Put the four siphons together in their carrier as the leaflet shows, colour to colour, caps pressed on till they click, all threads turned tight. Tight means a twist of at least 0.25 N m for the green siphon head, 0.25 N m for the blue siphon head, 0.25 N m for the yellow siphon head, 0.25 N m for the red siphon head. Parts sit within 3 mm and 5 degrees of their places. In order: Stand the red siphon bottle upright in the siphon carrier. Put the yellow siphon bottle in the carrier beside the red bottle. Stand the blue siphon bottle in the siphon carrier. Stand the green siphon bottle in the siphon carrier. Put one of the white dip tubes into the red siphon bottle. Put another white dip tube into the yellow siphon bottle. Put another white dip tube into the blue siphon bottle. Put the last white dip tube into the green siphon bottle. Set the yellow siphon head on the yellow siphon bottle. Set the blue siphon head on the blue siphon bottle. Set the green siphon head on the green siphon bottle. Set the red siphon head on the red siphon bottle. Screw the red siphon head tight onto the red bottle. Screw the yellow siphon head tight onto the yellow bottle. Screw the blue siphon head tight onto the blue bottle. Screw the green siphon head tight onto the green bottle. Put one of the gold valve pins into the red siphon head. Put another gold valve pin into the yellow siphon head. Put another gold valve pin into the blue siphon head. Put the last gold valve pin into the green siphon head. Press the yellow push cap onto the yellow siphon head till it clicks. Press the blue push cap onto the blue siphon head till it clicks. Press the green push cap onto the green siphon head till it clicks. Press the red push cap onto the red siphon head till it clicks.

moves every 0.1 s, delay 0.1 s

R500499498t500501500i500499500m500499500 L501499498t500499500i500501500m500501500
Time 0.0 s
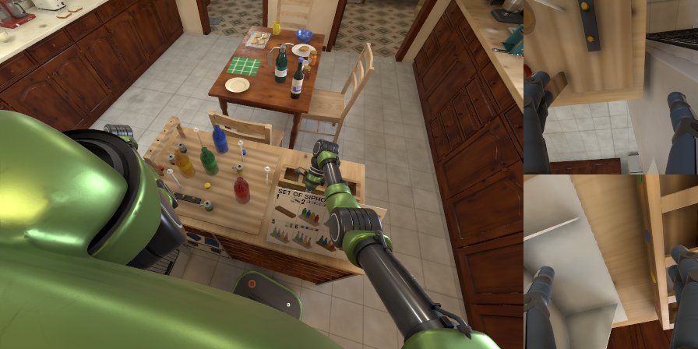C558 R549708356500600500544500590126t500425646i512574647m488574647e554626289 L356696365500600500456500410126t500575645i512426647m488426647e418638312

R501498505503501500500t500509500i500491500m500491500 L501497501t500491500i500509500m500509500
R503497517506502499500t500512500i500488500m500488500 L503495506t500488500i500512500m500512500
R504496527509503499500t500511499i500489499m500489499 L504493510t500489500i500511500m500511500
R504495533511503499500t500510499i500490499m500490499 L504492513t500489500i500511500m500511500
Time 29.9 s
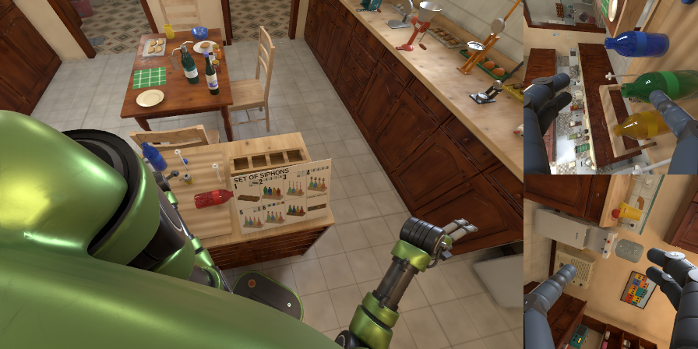C558 R648660294594524525512410541079t500451646i512548647m488548647e551657219 L386670361442532575517595472089t500554646i512447647m488448647e462656255

L514502508493517508500
L509502504496510505500
hold
L501500500
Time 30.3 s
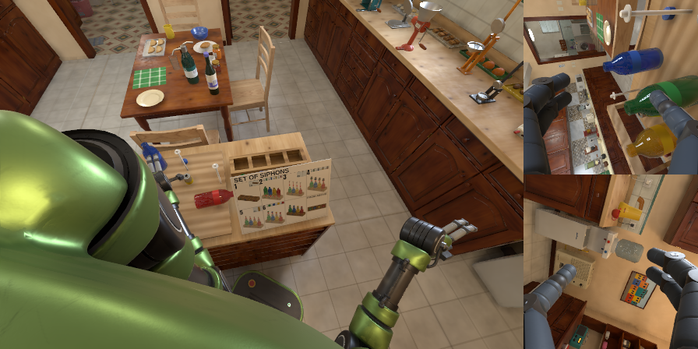C558 R648660294594524525512410541079t500451646i512548647m488548647e551657219 L391671364454534582501593463089t500554646i512447647m488448647e462656255

hold
hold
L506501502498507503500
L512503505495514506500
L518505506493519509500
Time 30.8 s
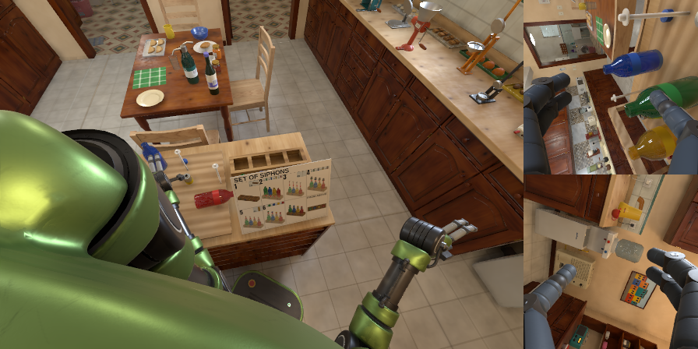C558 R648660294594524525512410541079t500451646i512548647m488548647e551657219 L391671365456534583499592462089t500554646i512447647m488448647e462656255

L520505507492521510500
L521506506491522511500
L521507505491522511500
L521507504492522510500
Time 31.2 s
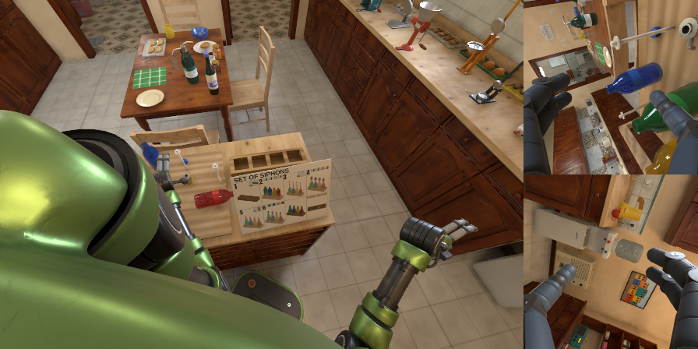C558 R648660294594524525512410541079t500451646i512548647m488548647e551657219 L398673367472538588480588456089t500554646i512447647m488448647e462656254

L521508504492522510500
L521508503492522510500
L521508502492522510500
L521508501492522510500
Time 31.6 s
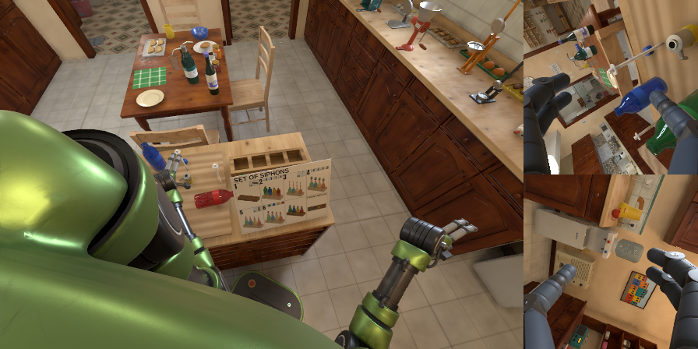C558 R648660294594524525512410541079t500451646i512548647m488548647e551657219 L405676369489544589460580456089t500554646i512447647m488448647e461656254

L521509500492522511500
L521509499493522511500
L521509498493522511500
L520510497493522510500
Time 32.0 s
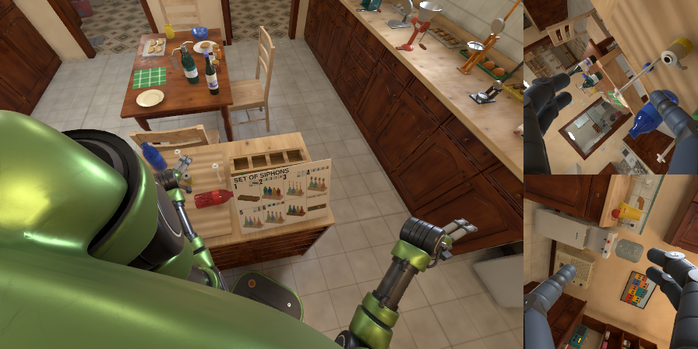C558 R648660294594524525512410541079t500451646i512548647m488548647e551657219 L413679370505551586440570461089t500554646i512447647m488448647e461656254

L520510496492522510500
L519510495492522510500
L518510495493523511500
L518510494493523511500
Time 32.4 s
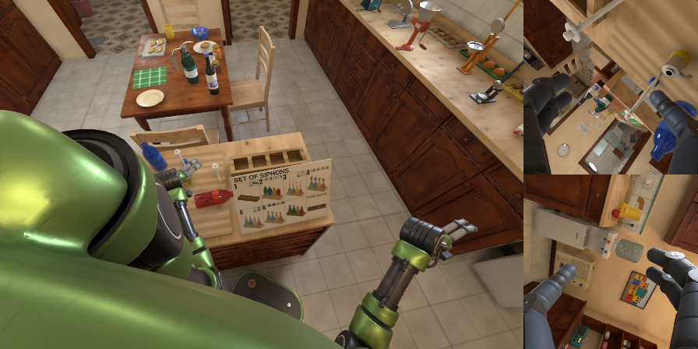C558 R648660294594524525512410541079t500451646i512548647m488548647e551657219 L420683369519560578424560473089t500554646i512447647m488448647e460656254

L517509494493523511500
L516509493493522511500
L515509493493522510500
L515510492493522510500
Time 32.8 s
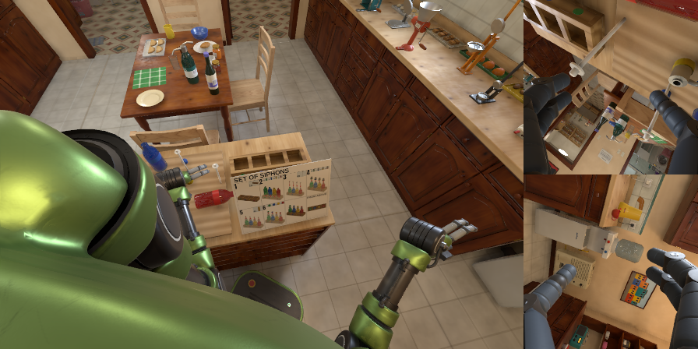C558 R648660294594524525512410541079t500451646i512548647m488548647e551657219 L426686367529569566413548489089t500554646i512447647m488448647e459656254

L514510492493522511500
L513509492494522511500
L512509492494522511500
L511508492494522511500
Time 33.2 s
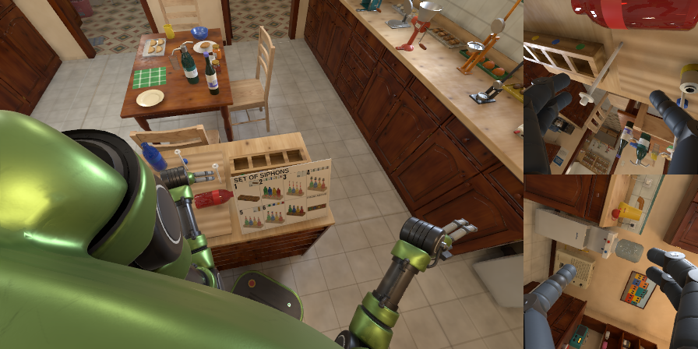C558 R648660294594524525512410541079t500451646i512548647m488548647e551657219 L431690364535577552407537508089t500554646i512447647m488448647e458656255

L510508491494523511500
L509508491494523511500
L509508492495523511500
L508508492495522511500
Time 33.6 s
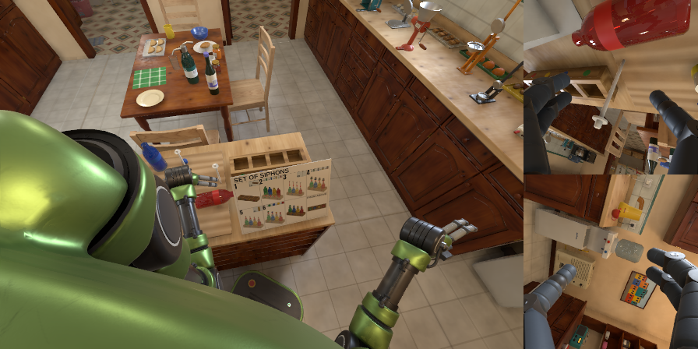C558 R648660294594524525512410541079t500451646i512548647m488548647e551657219 L434693361537585538408527530089t500554646i512447647m488448647e457656255

L507508493495522511500
L507507493495522511500
L506507494495522512500
L506506494495522512500
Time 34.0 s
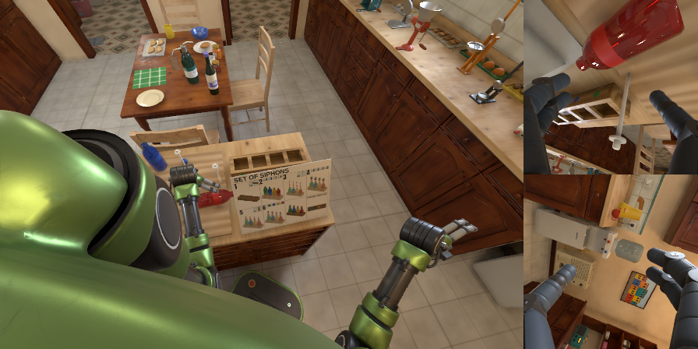C558 R648660293594524525512410541079t500451646i512548647m488548647e551657219 L437696359533591523416518551089t500554646i512447647m488448647e456656255

L505506494495523512500
L505506495496523511500
L504506496496523511500
L504506497496522511500
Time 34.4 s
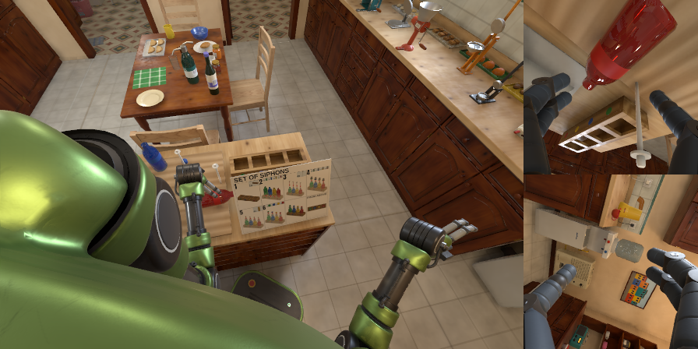C558 R648660293594524525512410541079t500451646i512548647m488548647e551657219 L438698357525596511429511570089t500554646i512447647m488448647e455656256

L504505498497522512500
L504505499497522512500
L504506500497522512500
L504506501497521511500
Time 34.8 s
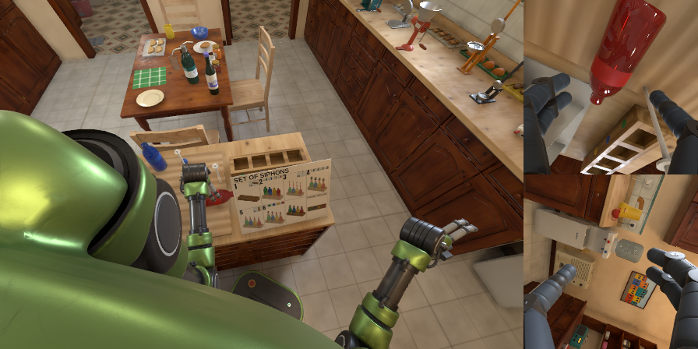C558 R648660293594524525512410541079t500451646i512548647m488548647e551657219 L440700356514599502447506585089t500554646i512447647m488448647e455657256

L504507502498520510500
L503509502498517508500
L502510501499513506500
L501508500500508504500
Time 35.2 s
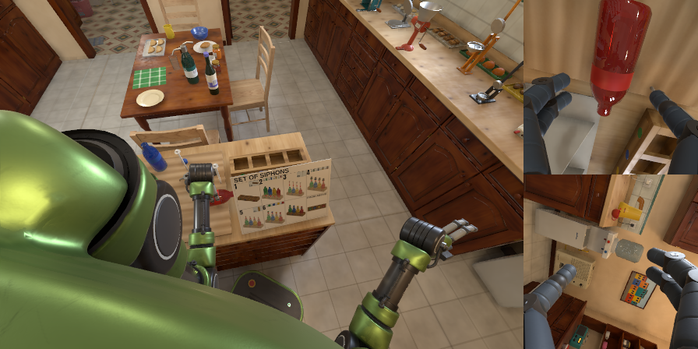C558 R648660293594524525512410541079t500451646i512548647m488548647e551657219 L441703357502600497467504594089t500554646i512447647m488448647e454657257

L501504499500504502500
hold
hold
hold
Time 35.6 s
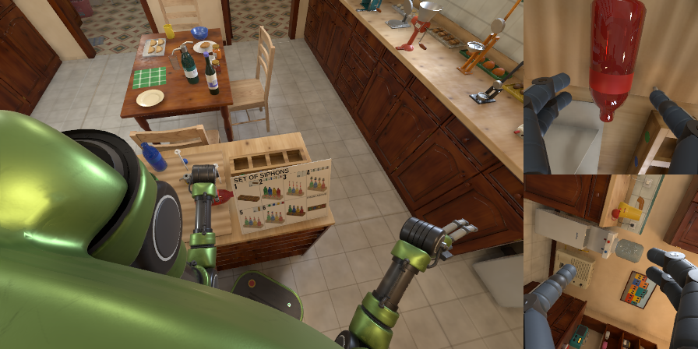C558 R648660293594524525512410541079t500451646i512548647m488548647e551657219 L441705357498600496474503597089t500554646i512447647m488448647e453657257

L500507498
L500515498500501501500
L500525497
L499531498
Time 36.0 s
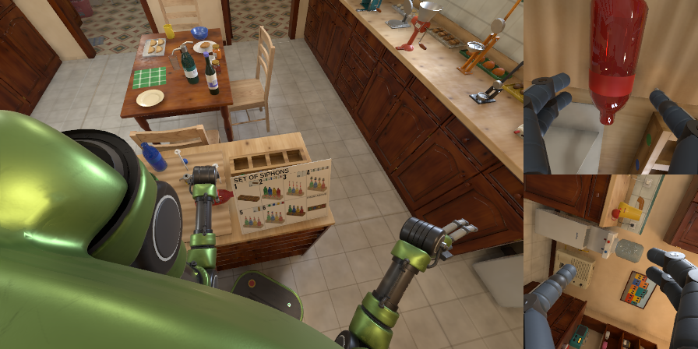C558 R648660293594524525512410541079t500451646i512548647m488548647e551657219 L441707357497600496475503597089t500554646i512447647m488448647e453657256

L499535498
L499535499
L500530499
L500522499
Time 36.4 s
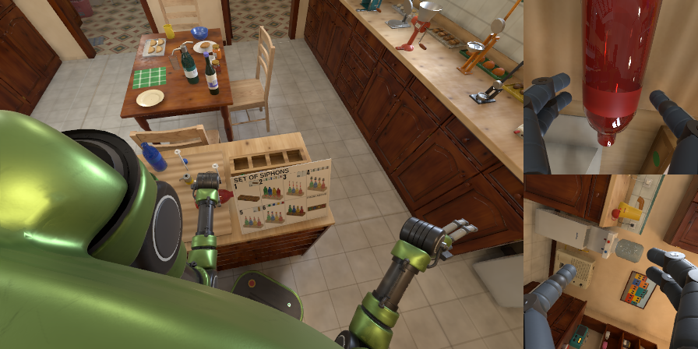C558 R648660293594524526512410541079t500451646i512548647m488548647e551657219 L441718357497600496475503597089t500554646i512447647m488448647e453657256

hold
hold
hold
hold
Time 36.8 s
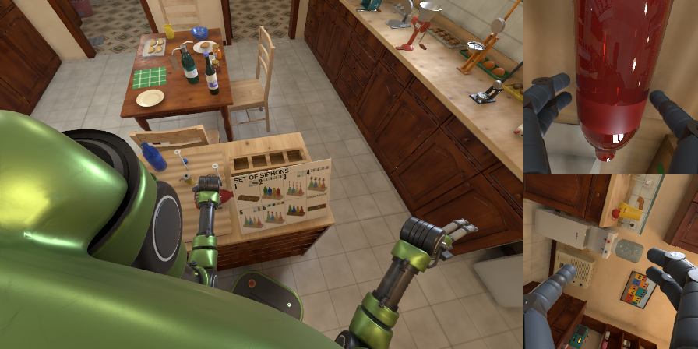C558 R648660293594524525512410541079t500451646i512548647m488548647e551657219 L441723357497600496475503597089t500554646i512447647m488448647e453657256

Lt500496500i500504500m500503500
Lt500495500m500504500
Lt500495500i500505500
Lt500495500i500505500m500504500
Lt500495500i500505500m500504500
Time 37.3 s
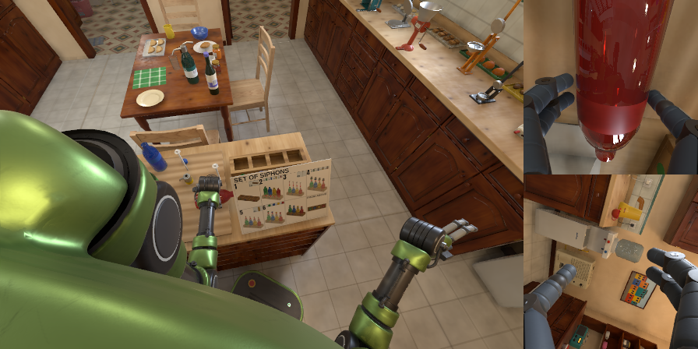C558 R648660293594524525512410541079t500451646i512548647m488548647e551657219 L441723357497600496475503597080t500549646i512452647m488451647e453657256

Lt500495500i500505500m500504500
Lt500495500i500505500m500504500
Lt500499500i500505500m500504500
Lt500501500i500505500m500505500
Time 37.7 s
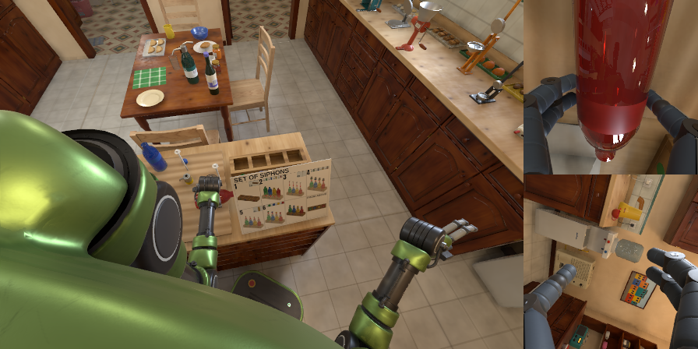C558 R648660293594524525512410541079t500451646i512548647m488548647e551657219 L441723357497600496475503597070t500544646i512457647m488456647e453657256

L500500499i500500499m500505500
Lm500505500
Li500501500m500500499
Lt500487499i500510500m500508499
Lt500476496i500519498m500517497
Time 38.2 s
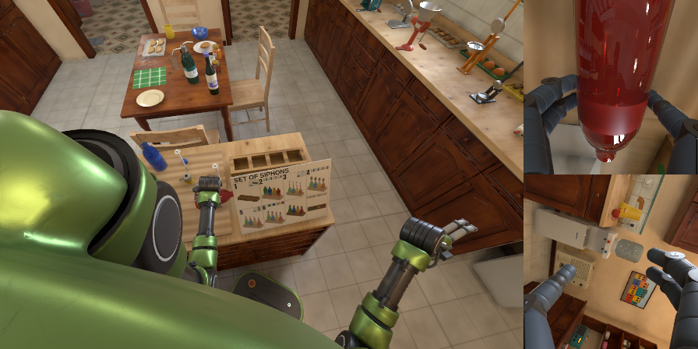C558 R648660293594524525512410541079t500451646i512548647m488548647e551657219 L441723357497600496475503597069t500545646i512458646m488459647e453657256

L499499500t500468492i500525495m500525495
L499495499
L499489499500499500500t500469492i500527494m500528494
L497480498500497500500i500528494
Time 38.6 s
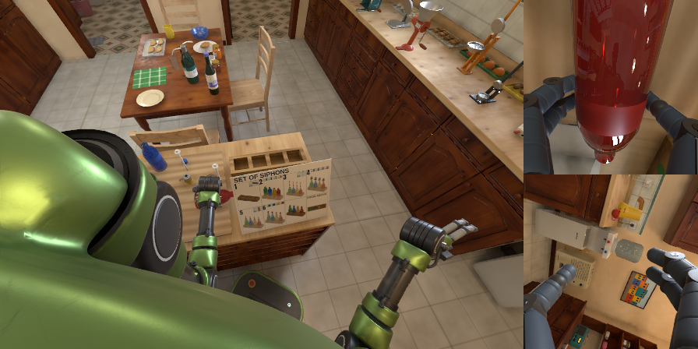C558 R648660293594524525512410541079t500451646i512548647m488548647e551657219 L441723357497600496475503597064t500541645i512460646m488460646e453657256

L494472498500493500500
L489467496500488500500
L484462494500483500500
L479463491500479501500
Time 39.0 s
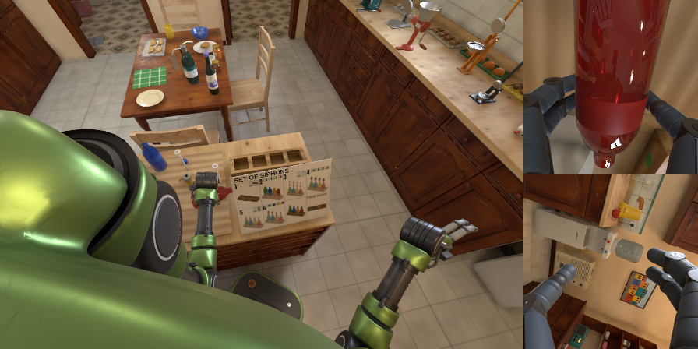C558 R648660293594524525512410541079t500451646i512548647m488548647e551657219 L439715356498600496467503594063t500541645i512460646m488460646e454657256

L477465490500476501500
L477469489500475501500
L479472490500476501500
L486471492500481503500
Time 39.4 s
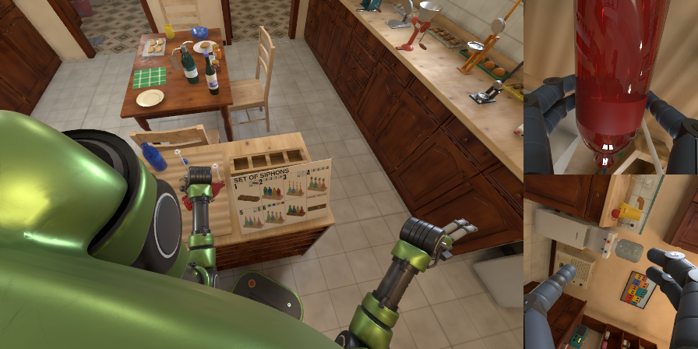C558 R648660293594524525512410541079t500451646i512548647m488548647e551657219 L432704353499600496444503582063t500541645i512460646m488460646e454657256

L494468493500485505500
L502465494500486508500
L507464493502484510500
L509466493505482511500
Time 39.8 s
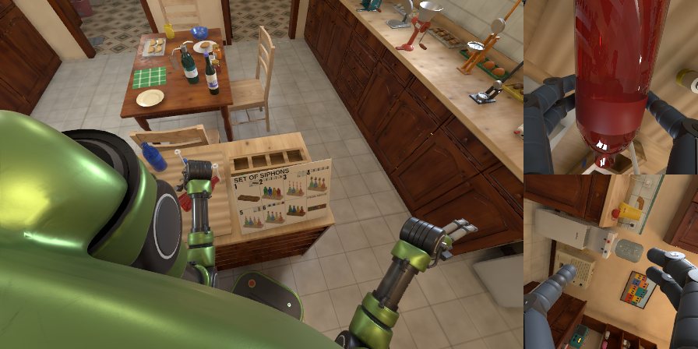C558 R648660293594524525512410541079t500451646i512548647m488548647e551657219 L430695351494600495429499571063t500541645i512460646m488461646e454657257

L509469492507480511500
L509474493510480510500
L508477494512480509500
L506480496514481508500
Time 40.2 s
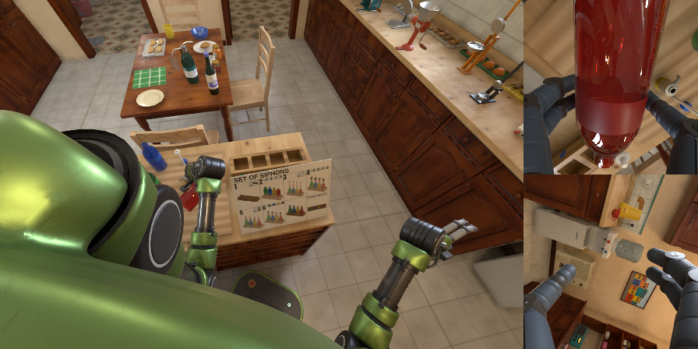C558 R648660293594524525512410541079t500451646i512548647m488548647e551657219 L432686349483599502417485553063t500541645i512460646m488460646e452657256

L505483497515481507500
L503485498516482507500
L502486499517483507500
L501487500518485507500
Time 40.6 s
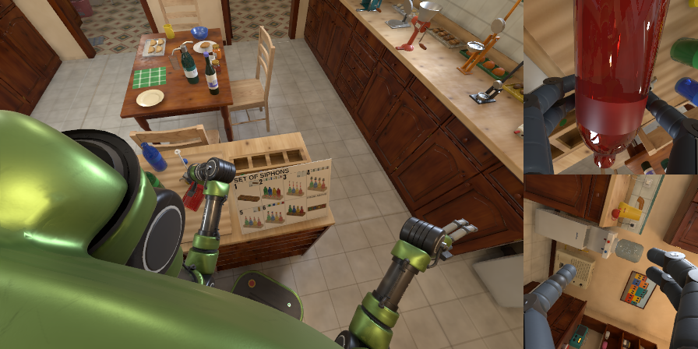C558 R648660293594524525512410541079t500451646i512548647m488548647e551657219 L434681349473595514410470530063t500541645i512460646m488460646e450656254

L500488501520486506500
L500489502520487506500
L499490502521488506500
L499490503522489505500
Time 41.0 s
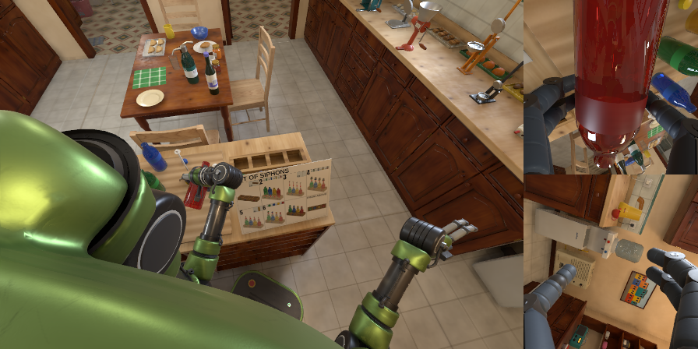C558 R648660293594524525512410541079t500451646i512548647m488548647e551657219 L434677350463588529409459508063t500540645i512460646m488460646e448656252

L498490503523490505500
L498491503523492505500
L497491503523493505500
L498492504524495505500
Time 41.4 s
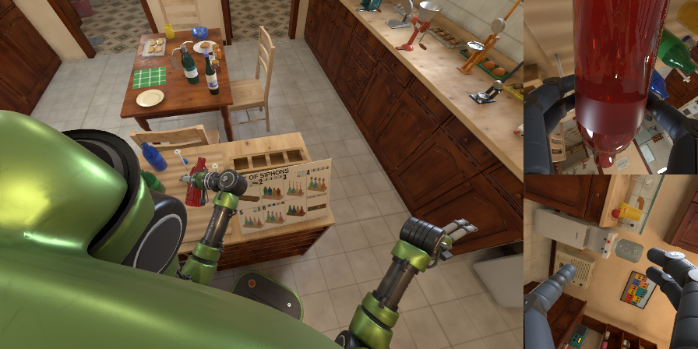C558 R648660293594524525512410541079t500451646i512548647m488548647e551657219 L433675352454576546412455487063t500540645i512460646m488460646e446655249

L498493504524496505500
L499494503524497504500
L500495503524499504500
L501497502525501503500
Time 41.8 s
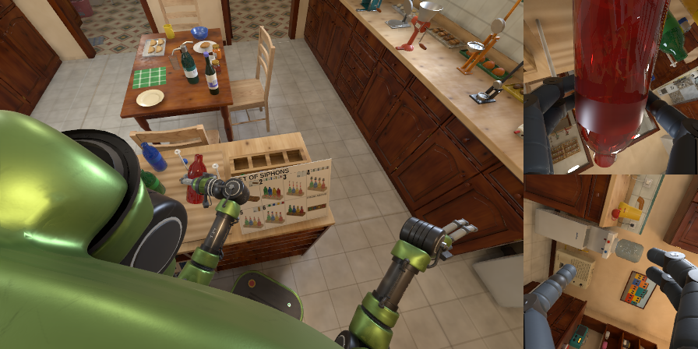C558 R648660293594524525512410541079t500451646i512548647m488548647e551657219 L432673354448559562415456471063t500540645i512460646m488460646e443654246

L501499502525502503500
L502501500525504502500
L502504499524505501500
L503509497524507499500
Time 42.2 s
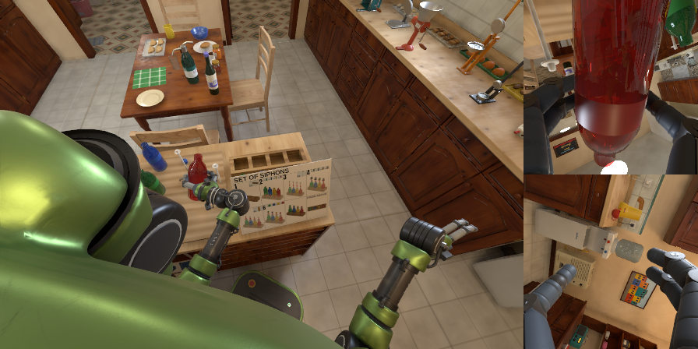C558 R648660293594524525512410541079t500451646i512548647m488548647e551657219 L432673356448537577416463461063t500540644i512460646m488460646e440653242

L504514495524509497500
L504520491523510496500
L504526487522512494500
L502536482520513491500
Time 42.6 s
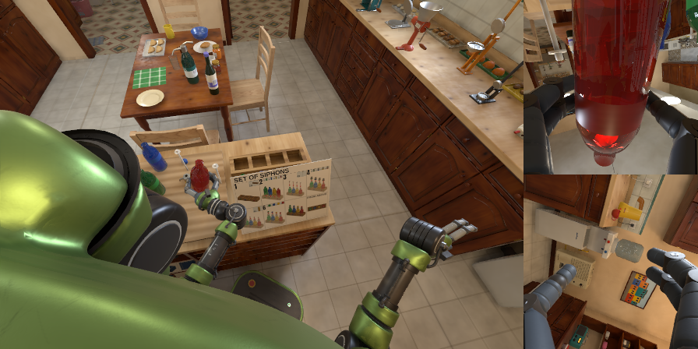C558 R648660293594524525512410541079t500451646i512548647m488548647e551657219 L434677355457516589411475461063t500540644i512460646m488460646e437651237

L501544478518513489500
L498550475514511488500
L496551475510509488500
L495543481506506491500
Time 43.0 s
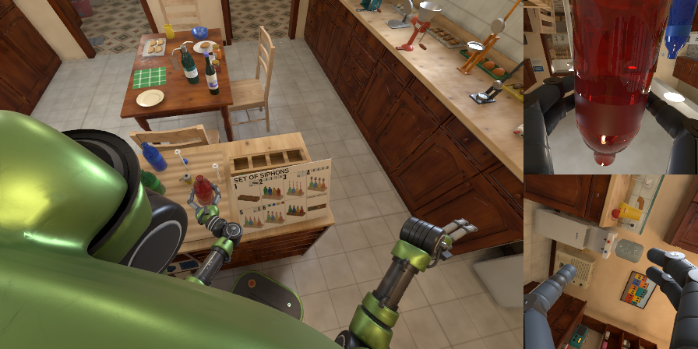C558 R648660294594524525512410541079t500451646i512548647m488548647e551657219 L435691349471502596405492471063t500540644i512460646m488460646e435649233

L496533487503503494500
L498522493
L499514496
hold
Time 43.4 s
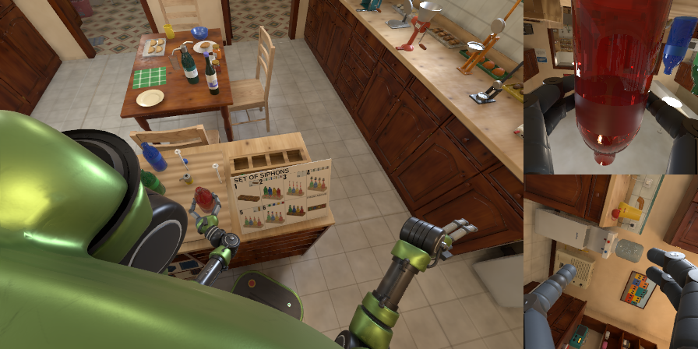C558 R648660294594524525512410541079t500451646i512548647m488548647e551657219 L434702345475500597403500475063t500540644i512460646m488460646e436649234

L500503498
L500500499
L500499499
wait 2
L499501501499500499500
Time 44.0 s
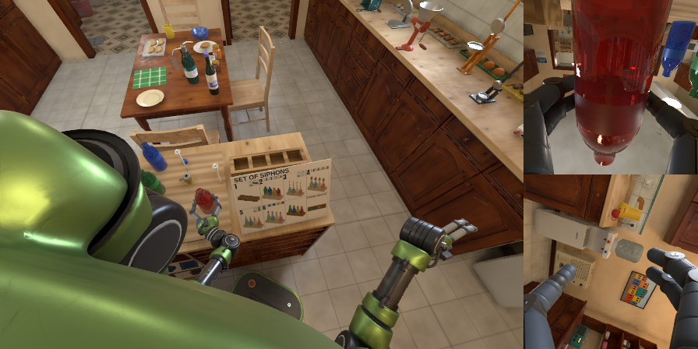C558 R648660294594524525512410541079t500451646i512548647m488548647e551657219 L434704345474501597403500474063t500540644i512460646m488460646e436649234

L499503502497500499500
L499506502
L499508501
L499508499
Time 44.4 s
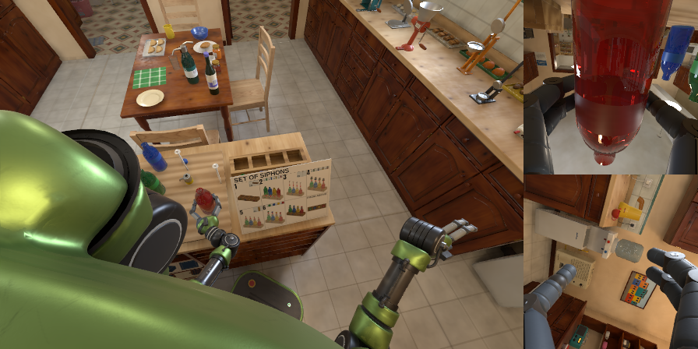C558 R648660294594524525512410541079t500451646i512548647m488548647e551657219 L433706345474503597403500474063t500540644i512460646m488460646e437650235

L500507499
L500505499
L500503499
hold
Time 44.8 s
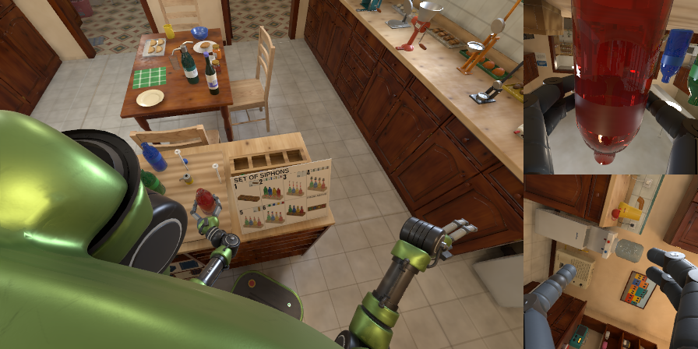C558 R648660294594524525512410541079t500451646i512548647m488548647e551657219 L433708346475503597403500475063t500540644i512460646m488460646e438650236

hold
hold
L500499499
hold
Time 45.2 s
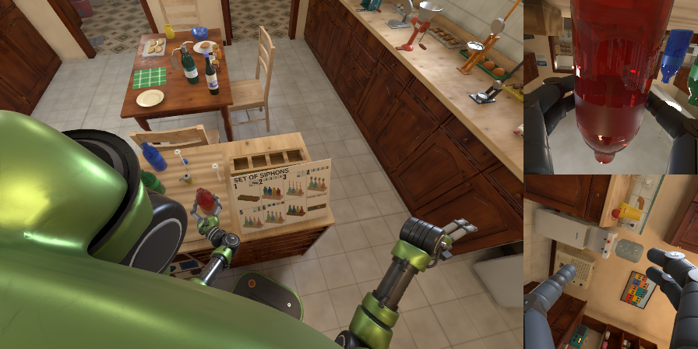C558 R648660294594524525512410541079t500451646i512548647m488548647e551657219 L433708346474503597403500474063t500540644i512460646m488460646e438650236

hold
L499499499
L500499499
Lt500470493i500528493
L500499499
hold
Lt500479496i500520496m500520497
Lt500494500i500506500m500506500
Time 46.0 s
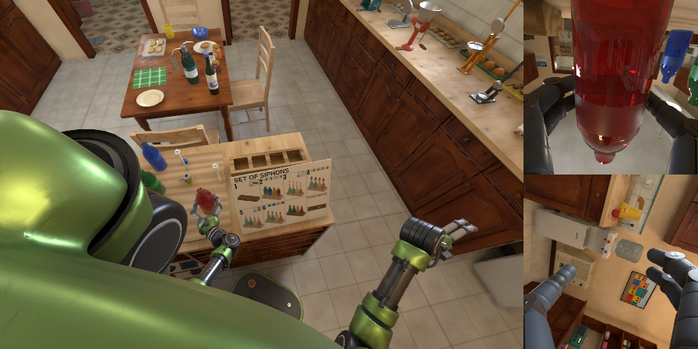C558 R648660294594524525512410541079t500451646i512548647m488548647e551657219 L433708346474504597403500474064t500541645i512460646m488460646e438650236

Lt500501500i500499500m500499500
Lt500502500i500498500m500498500
L499500499t500502500i500497500m500497500
Lt500503500i500496500m500496500
Lt500511500i500490500m500490500
Lt500509500i500492500
Lt500506501m500494500
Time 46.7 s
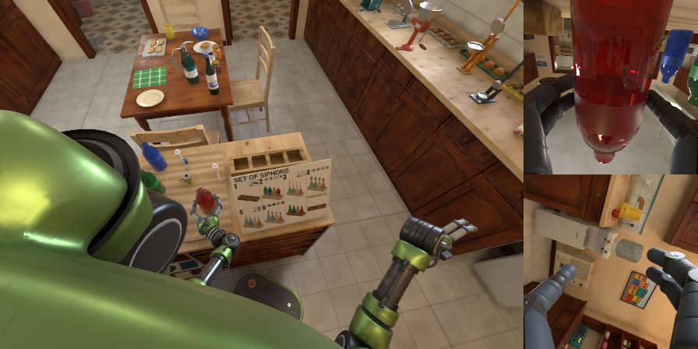C558 R648660294594524525512410541079t500451646i512548647m488548647e551657220 L433708346474503597403500474077t500547645i512453646m488454647e438650236

hold
L500499498
L500498494
L501495489
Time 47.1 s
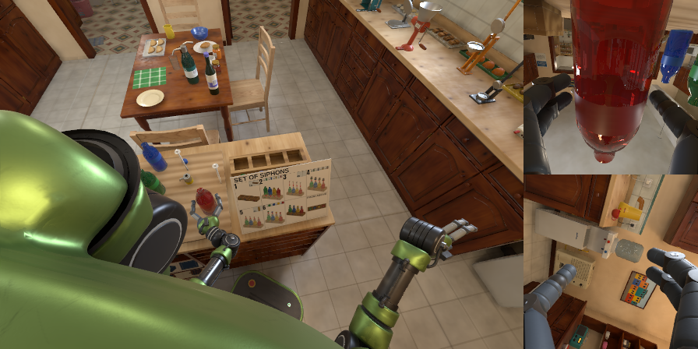C558 R648660294594524525512410541079t500451646i512548647m488548647e551657219 L433708346474503597403500474088t500554646i512449646m488448647e438650236

L503485483
L504473480
L504460479
L504451480
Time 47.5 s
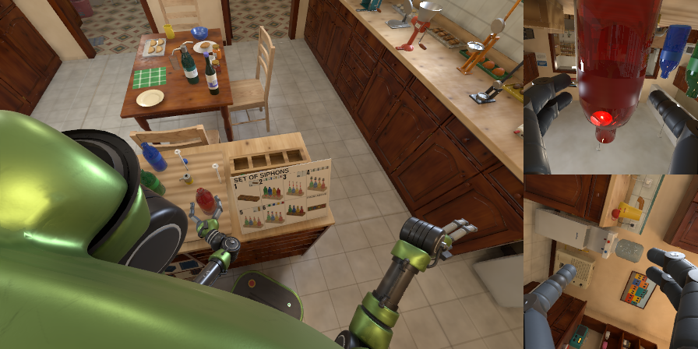C558 R648660294594524525512410541079t500451646i512548647m488548647e551657219 L434703341474504597403500474088t500553646i512449646m488448647e432648234

L504444484
L503445488
L501460493
L500477496
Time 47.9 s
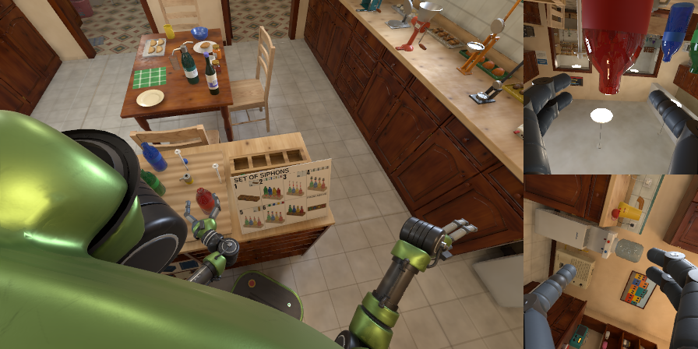C558 R648660294594524526512410541079t500451646i512548647m488548647e551657220 L436686336474504597403500474088t500553646i512449646m488448647e420642229

hold
hold
hold
L500498500501500499500i500502500m500501500
L501490502502500497500t500491500i500510500m500509500
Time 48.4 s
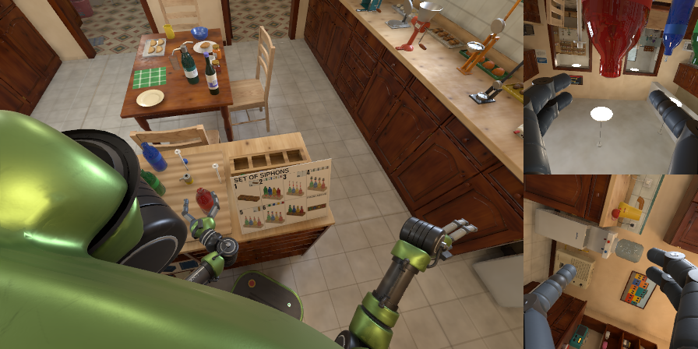C558 R648660294594524526512410541079t500451646i512548647m488548647e551657220 L436682335474504597403500474088t500553646i512449646m488448647e417640228

L503479504504499495500t500489500i500513500m500512500
L505470507508497491500t500489500i500513500m500512500
L505465509511495487500t500489500i500512500m500512500
L505464510513494484500t500489500i500505500m500505500
